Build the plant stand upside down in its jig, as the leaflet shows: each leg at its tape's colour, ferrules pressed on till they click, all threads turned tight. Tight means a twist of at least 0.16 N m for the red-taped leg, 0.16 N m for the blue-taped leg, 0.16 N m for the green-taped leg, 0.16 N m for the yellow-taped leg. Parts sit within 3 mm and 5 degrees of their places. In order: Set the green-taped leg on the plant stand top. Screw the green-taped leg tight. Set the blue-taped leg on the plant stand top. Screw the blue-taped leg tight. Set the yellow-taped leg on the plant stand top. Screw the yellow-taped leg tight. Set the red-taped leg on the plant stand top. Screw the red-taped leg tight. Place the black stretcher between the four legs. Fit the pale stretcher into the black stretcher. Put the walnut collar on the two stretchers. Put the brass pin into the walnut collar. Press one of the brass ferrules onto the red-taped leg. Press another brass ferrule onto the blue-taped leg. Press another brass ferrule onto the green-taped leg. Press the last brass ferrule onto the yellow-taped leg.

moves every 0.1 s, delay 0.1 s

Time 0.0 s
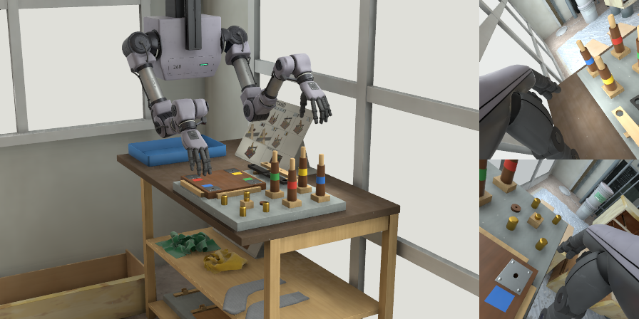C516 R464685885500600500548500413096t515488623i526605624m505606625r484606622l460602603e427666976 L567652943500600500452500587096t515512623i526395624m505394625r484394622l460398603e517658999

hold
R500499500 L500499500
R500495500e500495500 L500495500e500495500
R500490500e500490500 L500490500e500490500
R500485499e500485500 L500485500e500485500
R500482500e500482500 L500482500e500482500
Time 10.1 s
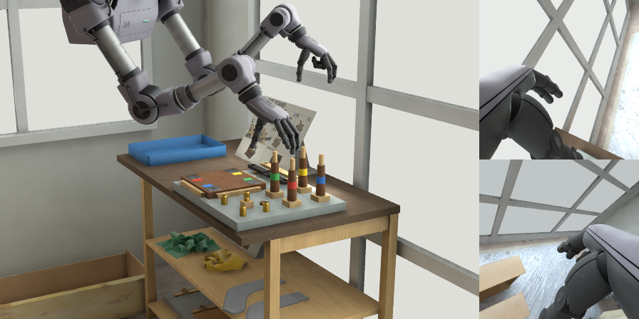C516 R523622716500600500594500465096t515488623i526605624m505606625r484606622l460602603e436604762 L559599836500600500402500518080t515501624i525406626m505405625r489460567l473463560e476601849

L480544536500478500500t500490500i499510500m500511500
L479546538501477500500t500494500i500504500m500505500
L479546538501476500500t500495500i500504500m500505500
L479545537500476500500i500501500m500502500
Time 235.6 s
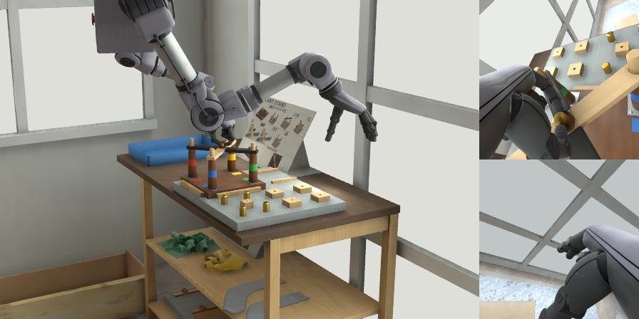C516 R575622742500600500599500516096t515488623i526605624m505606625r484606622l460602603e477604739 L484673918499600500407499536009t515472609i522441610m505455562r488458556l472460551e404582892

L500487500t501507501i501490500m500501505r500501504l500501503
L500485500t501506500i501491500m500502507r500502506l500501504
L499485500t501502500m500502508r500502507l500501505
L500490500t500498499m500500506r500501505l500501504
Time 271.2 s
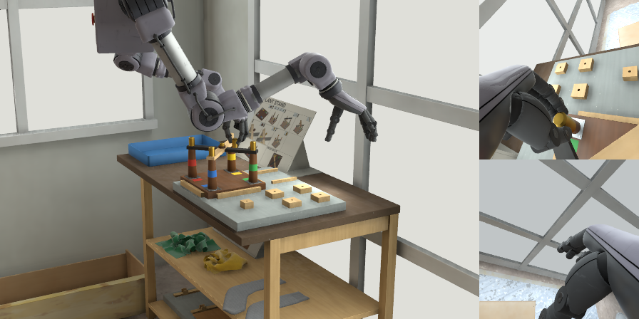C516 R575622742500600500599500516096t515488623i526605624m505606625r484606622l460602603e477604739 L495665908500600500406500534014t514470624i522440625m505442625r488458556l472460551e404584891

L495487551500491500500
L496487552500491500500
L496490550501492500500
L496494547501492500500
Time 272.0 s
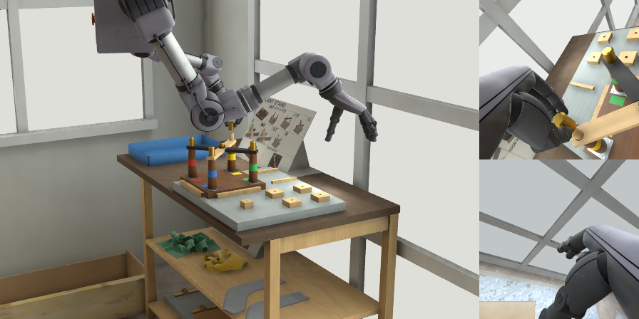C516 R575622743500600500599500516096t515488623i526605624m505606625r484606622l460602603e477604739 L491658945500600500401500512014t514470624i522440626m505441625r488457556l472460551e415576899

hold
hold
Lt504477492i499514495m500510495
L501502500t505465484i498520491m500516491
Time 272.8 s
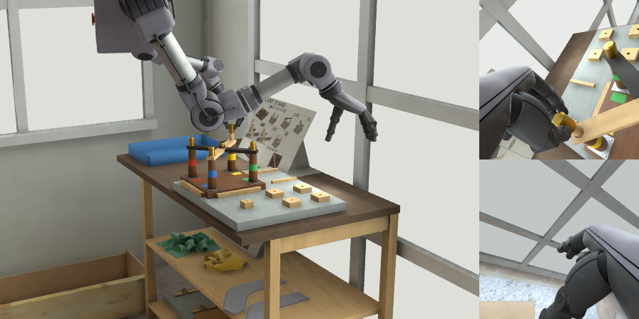C516 R575622742500600500599500516096t515488623i526605624m505606625r484606622l460602603e477604739 L492661946500600500401500511013t514469624i522440625m505442625r488457556l472460551e417577898

L500506500
L500506500
L500506500
L500505500
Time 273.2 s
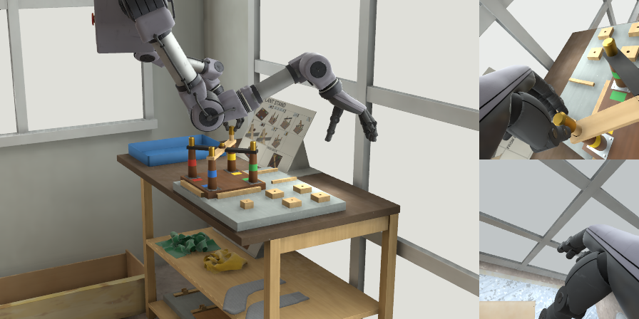C516 R575622742500600500599500516096t515488623i526605624m505606625r484606622l460602603e477604739 L492663946500600500401500511013t513469624i522440626m505442626r488457556l472460551e419579897

L501505500
L500505501
L500506500
L500506500
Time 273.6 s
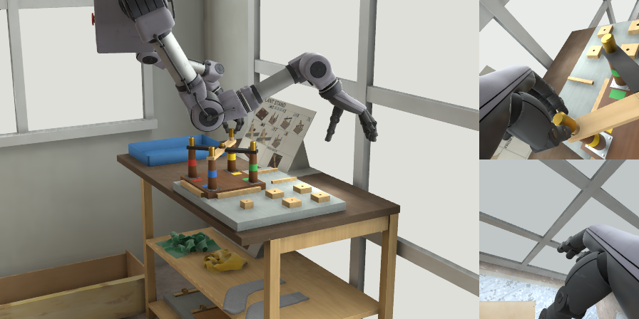C516 R575622743500600500599500516096t515488623i526605624m505606625r484606622l460602603e477604739 L492665946500600500401500511013t513469624i522440626m505442625r488457556l472460551e421580896

L500506500
L501505500
L500506500
L500506500
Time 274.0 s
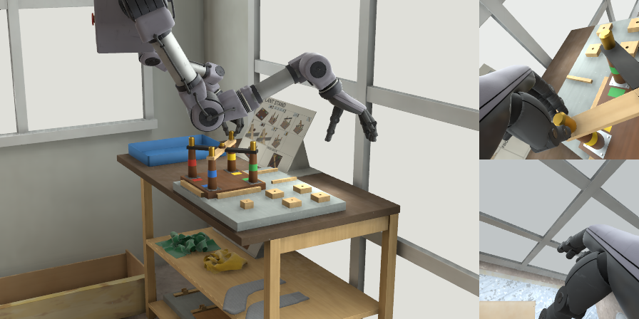C516 R575622743500600500599500516096t515488623i526605624m505606625r484606622l460602603e477604739 L491668946500600500401500511013t513469624i522440626m505442626r488457556l472460551e423582895

L500507500t508462481i498523489
L500508500
L500510499
Lt505460480i498521491m500517490
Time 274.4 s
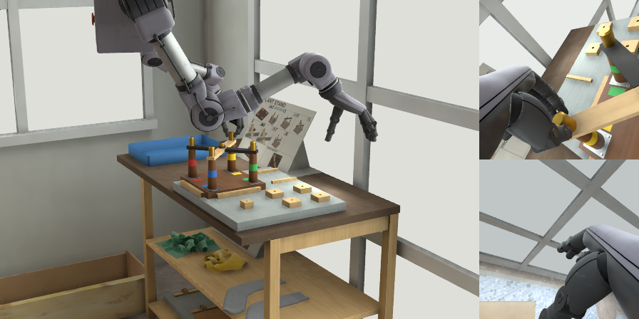C516 R575622743500600500599500516096t515488623i526605624m505606625r484606622l460602603e477603739 L492669946501600500401501511013t515470624i522441625m505443625r488457556l472460551e425582895

L499506498
L499503498
L499501498
hold
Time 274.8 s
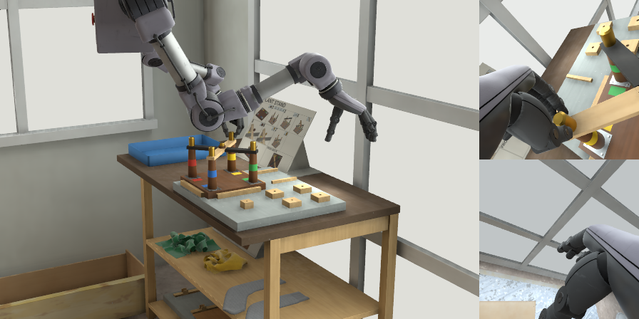C516 R575623743500600500599500516096t515488623i526605624m505606625r484606622l460602603e477604739 L492669946500600500401500511013t515470624i522441625m505444624r488457556l472460551e425583895

hold
L500499499t504470488i499517493m500513492
L500496499t501489497i500506498m500505498
L500490499t500501500i500499500m500499500
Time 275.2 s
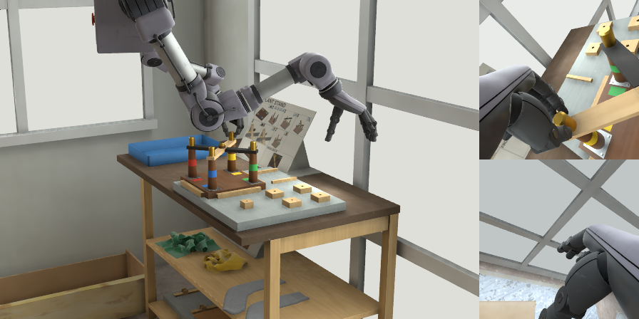C516 R575622743500600500599500516096t515488623i526605624m505606625r484606622l460602603e477604739 L492669946500600500401500511013t515470624i522441625m505444625r488457556l472460551e424582895

L500483500
L499476500i500499500
L499474500t500500499i500499500m500499500
L499489499t500502500i500497500m500497500
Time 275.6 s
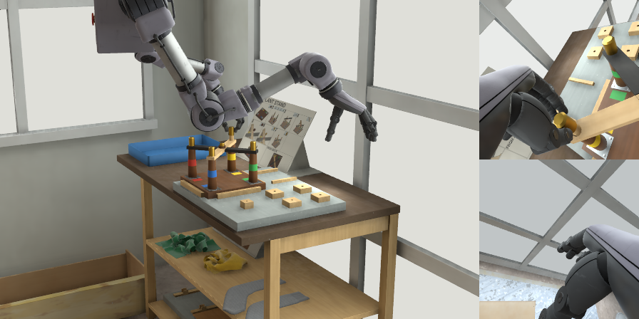C516 R575622742500600500599500516096t515488623i526605624m505606625r484606622l460602603e477604739 L492662946500600501401500511017t515473624i522439626m505442625r488457556l472460551e418578898

L500506499t500505500i501493500m500491500r500501503l500501502
L500510499t501507500i501491499m500488499r500501505l500501504
L500504500t501503500i501494500m500492500r500501505l500501504
L500500501500500501500r500501505l500501505
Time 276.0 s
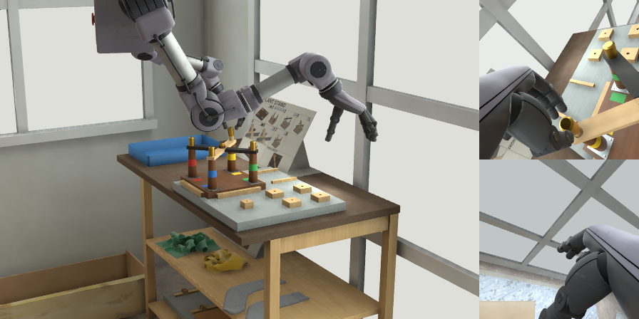C516 R575622742500600500599500516096t515488623i526605624m505606625r484606622l460602603e477604739 L491661946500600500401500511026t515476624i522434626m505436625r488458557l472460552e417577898

Lr500501505l500501504
Lt500499500r500501504l500501503
Lt500498500i500503500m500501500l500501502
Lt500496500i499506500m500505500r500501501
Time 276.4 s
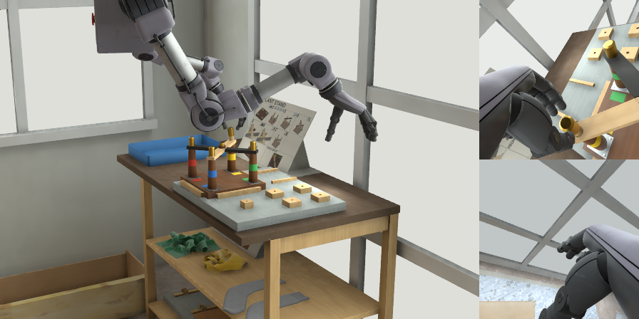C516 R575622743500600500599500516096t515488623i526605624m505606625r484606622l460602603e477604739 L491661946499600500401499511033t515478624i523429626m505430625r489459565l473462558e417578898

Lt500496500
Lt500496500i499506499m500505500
Lt500497500i499506499m500505500
Lt500497500i500505500m500505500
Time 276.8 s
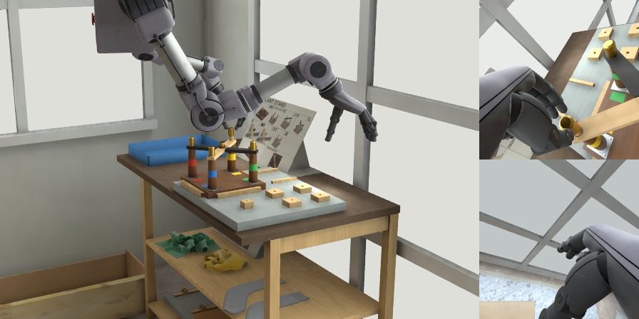C516 R575622743500600500599500516096t515488623i526605624m505606625r484606622l460602603e477604739 L491661946499600500401499511024t515474624i522435626m505434625r489460566l473463559e417578898

Lt500497500i500504500m500505500
Lt500496500i500504500m500505500
Lt500496500i500505500m500505500
Lt500496500m500505500
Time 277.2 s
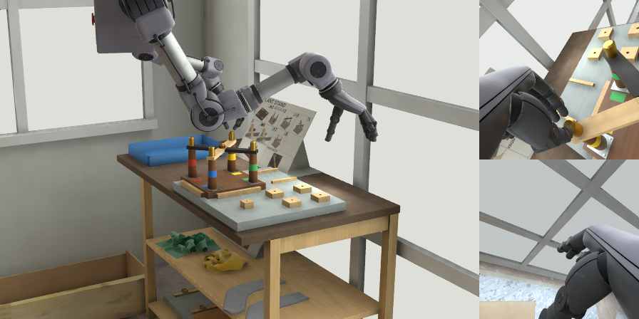C516 R575622743500600500599500516096t515488623i526605624m505606625r484606622l460602603e477604739 L491661946499600500401499511014t515470624i522441625m505440625r489460566l473463559e417578898

Lt499496500i500505500m500505500
Lt499496500i500505500m500505500
Lt500496500
Lt500496500
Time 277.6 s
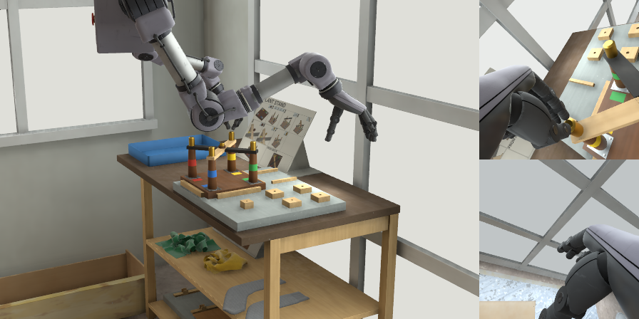C516 R575622743500600500599500516096t515488623i526605624m505606625r484606622l460602603e477604739 L491661946499600500401499511002t515465624i521447625m505448625r489460566l473463559e417578898

Lt500496500
Lt500496500
Lt500498500
Lt501490497i500506498m500505498r500500499l500500499
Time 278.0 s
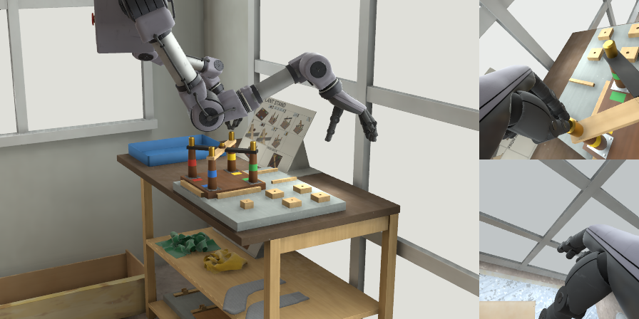C516 R575622743500600500599500516096t515488623i526605624m505606625r484606622l460602603e477604739 L491661946499600500401499511000t515460625i521449626m505449625r489460566l473463559e417578898

Lt503477490i499513495m500511494r500500497l500500498
L500501500t503475488i499514494m500512493l500500497
L500503500t502485493i499509496m500506496r500500497
L500505500t501495498i500504498m500501499r500500497l500500498
L500506499t501500500i500501500m500498501r500500497l500500498
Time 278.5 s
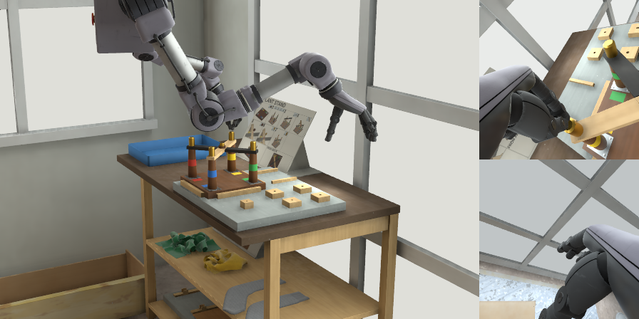C516 R575622743500600500599500516096t515488623i526605624m505606625r484606622l460602603e477604739 L491662946499600500401499511000t514457623i521449625m505453624r489460563l473463557e418578898

L500506499500500499500r500500497l500500498
L500506500t500499499i500502499r500499498l500499498
L499507500t501489496i499507497m500505498r500499500l500499499
L499509499t502475488i499515493m500511493l500499500
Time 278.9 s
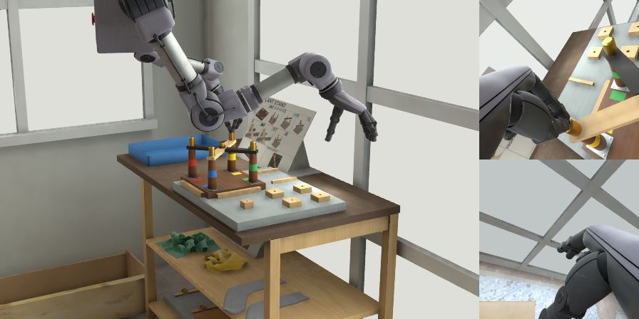C516 R575622743500600500599500516096t515488623i526605624m505606625r484606622l460602603e477603739 L491663946500600500401500511000t516459624i521448626m505451625r489460559l473462554e419579897

L499512499t503474488i499516493m500512493r500499500l500499500
L499514499t502480491i499514494m500507496
L499515499t501485495i499511496m500503499
L500501499500500500500t500490497i499508497m500500501r500500501
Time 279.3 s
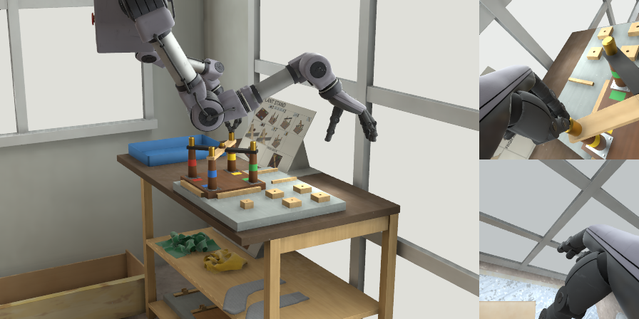C516 R575623743500600500599500516096t515488623i526605624m505606625r484606622l460602603e477603739 L492664946500600500401500511000t516458623i521449626m505456622r488458559l473461554e420580897

L499501498t499494499i499506498m500498501r500501502l500501501
Ll500501502
Li500505498m500499500r500501502
Lt500493498
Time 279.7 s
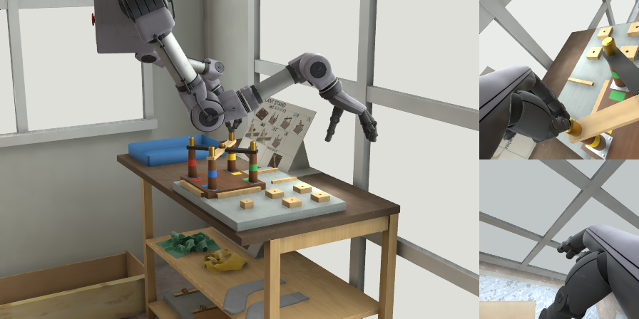C516 R575623743500600500599500516096t515488623i526605624m505606625r484606622l460602603e477604739 L492664946500600499401500511000t516458624i521449626m505454624r489459561l473462554e420579897

Lt500492497i500506497m500501499r500500501
Lt500491496i499507497
L500501499t500492497i499506498
L500497499t499505500i501494501m500488503r500500501l500500501
L500493499t499527502i502476502m500468504r500500503l500500503
L500488500t500536502i504462500m500458502r500500504l500501504
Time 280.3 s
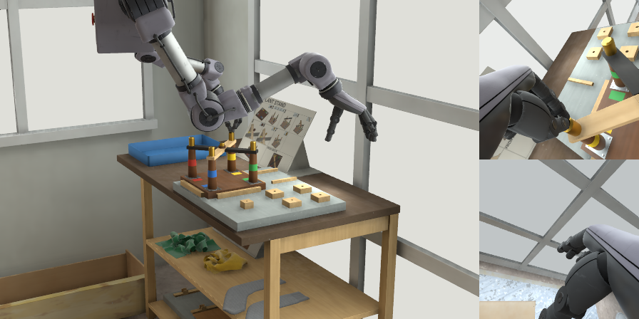C516 R575622742500600500599500516096t515488623i526605624m505606625r484606622l460602603e477604739 L491663946500600499401500511000t516457623i521447626m505451624r489460562l473462556e419579897

L500484500500499500500t500534500
L500478501t500519499i502483498m500484498
L500474500
L500477500
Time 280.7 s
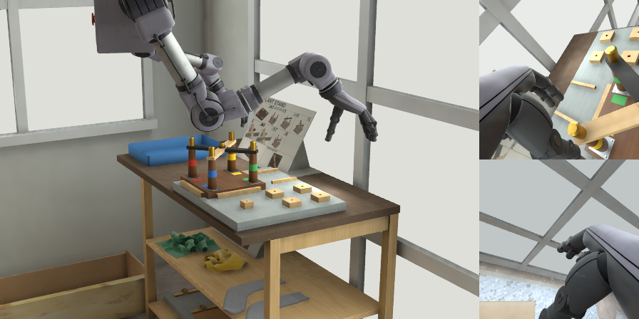C516 R575622742500600500599500516096t515488623i526605624m505606625r484606622l460602603e477604739 L491657946500600500401500510071t515496625i524410626m505410626r489460566l473463560e414574901

L500484499
L500492499
hold
hold
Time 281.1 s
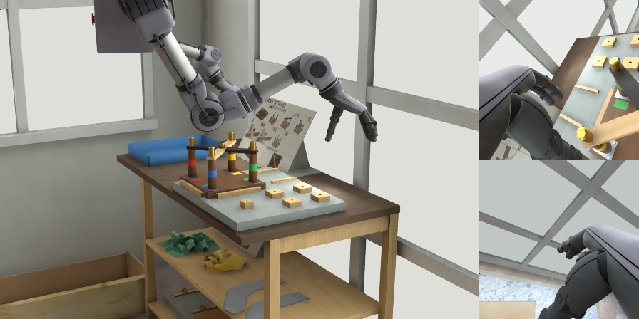C516 R575622743500600500599500516096t515488623i526605624m505606625r484606622l460602603e477604739 L491649946500600500401500510075t515498625i525408626m505408625r489460566l473463560e411566904

hold
hold
hold
hold
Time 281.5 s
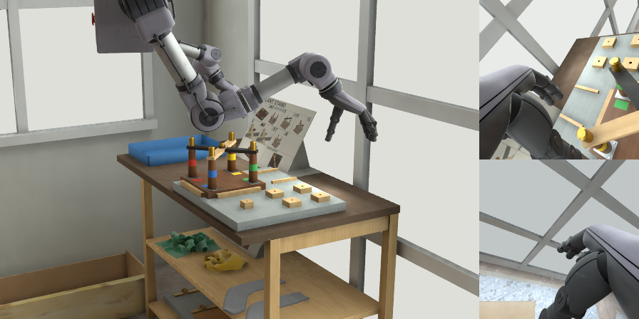C516 R575622742500600500599500516096t515488623i526605624m505606625r484606622l460602603e477604739 L491649946500600500401500510075t515498625i525408626m505408625r489460566l473463560e411566904

hold
hold
hold
hold
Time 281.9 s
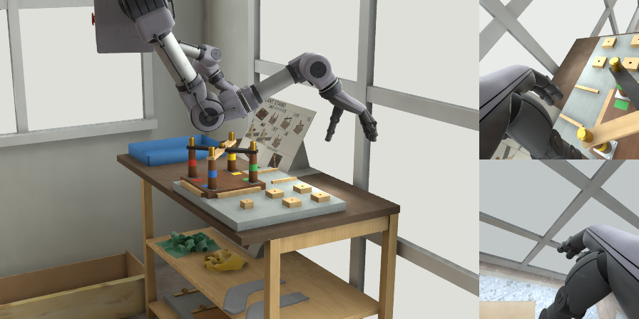C516 R575622743500600500599500516096t515488623i526605624m505606625r484606622l460602603e477604739 L491649946500600500401500510075t515498625i525408626m505408625r489460566l473463560e411566904

done
